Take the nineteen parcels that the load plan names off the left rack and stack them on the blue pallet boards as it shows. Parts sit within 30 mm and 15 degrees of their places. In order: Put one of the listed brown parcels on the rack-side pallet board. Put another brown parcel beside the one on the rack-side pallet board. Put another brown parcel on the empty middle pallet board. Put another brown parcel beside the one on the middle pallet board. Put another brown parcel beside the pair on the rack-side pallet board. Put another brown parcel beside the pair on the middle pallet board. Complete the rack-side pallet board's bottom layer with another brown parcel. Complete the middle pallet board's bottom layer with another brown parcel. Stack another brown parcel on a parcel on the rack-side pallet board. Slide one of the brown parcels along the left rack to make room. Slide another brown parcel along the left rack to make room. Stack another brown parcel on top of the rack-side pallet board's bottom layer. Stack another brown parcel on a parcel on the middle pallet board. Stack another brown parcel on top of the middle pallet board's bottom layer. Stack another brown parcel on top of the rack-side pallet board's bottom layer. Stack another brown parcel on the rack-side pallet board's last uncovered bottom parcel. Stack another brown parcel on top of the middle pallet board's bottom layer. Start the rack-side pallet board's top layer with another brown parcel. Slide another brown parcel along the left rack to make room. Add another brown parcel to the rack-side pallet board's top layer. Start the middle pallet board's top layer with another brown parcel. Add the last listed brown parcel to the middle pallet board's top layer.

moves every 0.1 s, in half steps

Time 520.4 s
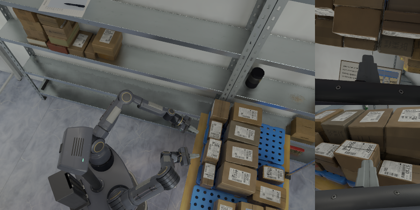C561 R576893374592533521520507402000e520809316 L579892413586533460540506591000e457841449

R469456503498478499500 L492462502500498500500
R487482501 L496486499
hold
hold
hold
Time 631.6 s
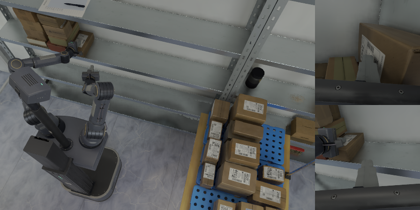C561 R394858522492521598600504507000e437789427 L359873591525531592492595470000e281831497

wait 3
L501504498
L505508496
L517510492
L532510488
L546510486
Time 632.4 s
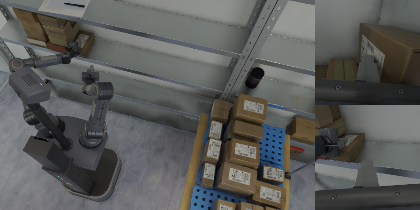C561 R394858522492521598600504507000e437789427 L362873590525530592492595471000e283832498

L543510486
L543510486
L539508486
L530494489
L515482493
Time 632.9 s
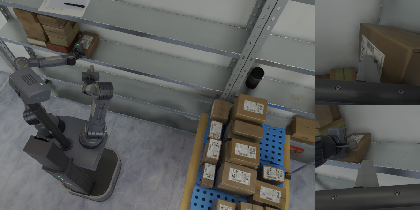C561 R394858522492521598600504507000e437789427 L370873588524530592492595471000e289832501

L505478496
hold
hold
hold
R503504507 L489498488505506511500e487498494
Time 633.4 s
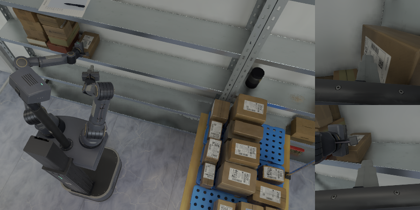C561 R394858522492521598600504507000e437789427 L372870588525531592492595470000e290830500

R505512513497502501500 L475496476509512523500e475486483
R507520525497504501500 L460494463514518536500
R510524531497504501500 L451492454519524547500
R513526538497504501500 L449494448522526554500
R511526537497504501500 L449494448520526552500
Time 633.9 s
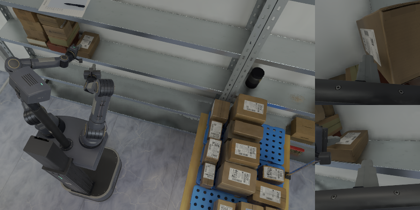C561 R396863528494523597600504505000e436792435 L363869580530528591461591484000e281821491

R512528535496506502500 L449494448520528552500
R510528536494506501500 L448496452520528552500
R497528544494506501500 L453506463520528555500
R478530550494506501500 L460516480520526552500
R460532558494506501500 L466528496520526552500
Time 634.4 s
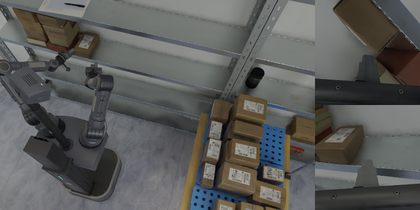C561 R396871541499527596600506499000e433797447 L349870569539528588421559516000e274811477

R451532561494508501500 L468536505520526552500
R446534565493508503500 L470538508522526554500e482518505
R448532561493508503500 L473536508521526551500
R458526547494506501500 L477528506517522543500
R470518533496506499500 L483520503512516532500
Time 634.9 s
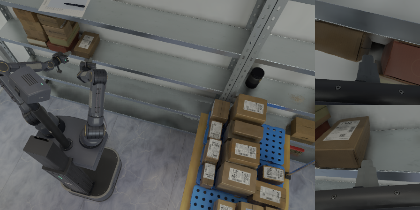C561 R383880557505533594599507492000e421806462 L342879571545532583411515543000e270814478

R487508515 L493510500
L499502497502502504500
R502498497 L502498497
hold
hold
hold
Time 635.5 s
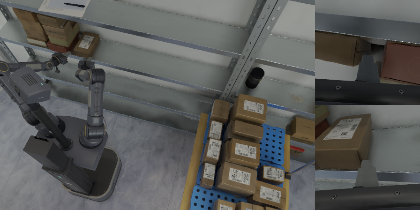C561 R381881559507534594599506491000e418808464 L340881571546533583411507546000e269815478

hold
L504496498
hold
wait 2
R510498514500498500500e499502504 L509498511500498500500
R516498533e503508509 L515498527
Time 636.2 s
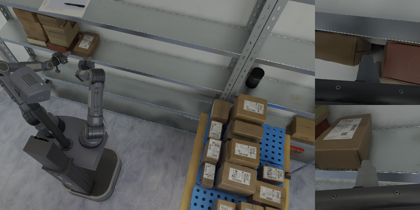C561 R382881560506534594599506491000e418808464 L341881572545533583411508545000e270815479

R521498551500498500500e504518515 L520500545
R521500558e504526519 L518498556
R520498562e500528522 L517498550
R519498561e496528524 L512496535
R513496555e493528524 L511496520
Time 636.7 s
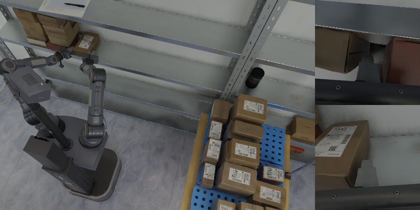C561 R386881574505534594599506492000e418813468 L345881584545533583411508545000e275819486

R506498545e491524520 L514498507
R491498528e484520516 L523498499
R478498511e479512510 L528498495
R473498501e479508505 L527498492
R473496501e482506505 L527496492
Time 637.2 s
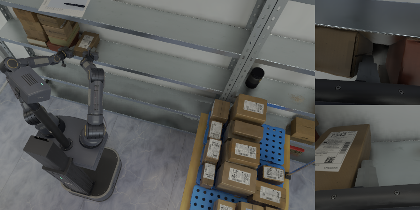C561 R385881583507534594599506491000e415817472 L349881586544533584411507544000e279818488

R472496498 L528496490500502500500
hold
hold
R470496494 L528496490
L531496490
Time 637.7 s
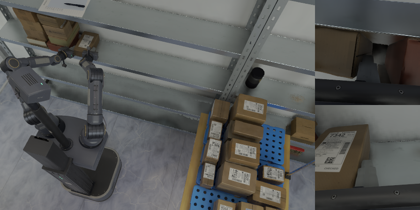C561 R385881583508534594599505489000e414817472 L349881586542533584410507542000e281817488

R468490493 L531490490
R468484490 L529484486
R466478479 L527478475
R463476465 L525474459
R459478440 L521478437
